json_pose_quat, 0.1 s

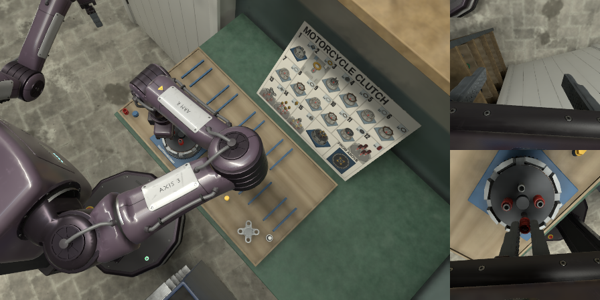R 377 -100 114, -2 -2 -100, -82 -57 3, 15. L 545 370 126, 0 1 -100, 50 87 0, 110. Base. Camera 221 -412 1056, 21 15 -97, 60 -80 1
{"right": {"position": [0.377, -0.100, 0.114], "rotation": [0.014, 0.887, -0.462, -0.005], "gripper": 0.015}, "left": {"position": [0.545, 0.370, 0.126], "rotation": [0.001, -0.259, -0.966, -0.002], "gripper": 0.110}, "base": [0.000, 0.000, 0.000]}

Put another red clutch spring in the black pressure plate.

{"right": {"position": [0.377, -0.100, 0.103], "rotation": [0.012, 0.887, -0.462, 0.002], "gripper": 0.000}}
